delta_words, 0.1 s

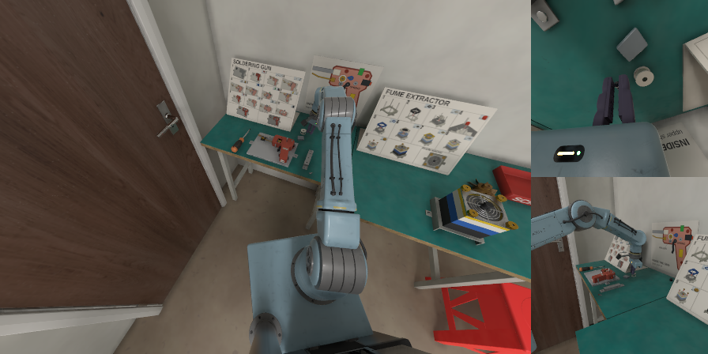R 235 637 747, -17 99 -4, -81 -12 58, 8. Head -9 55. Camera 687, 0 82 57, 100 0 0

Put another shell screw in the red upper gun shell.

R left 31 up 11 near 34 tipnear 5 cw 10 tipleft 15 close 8
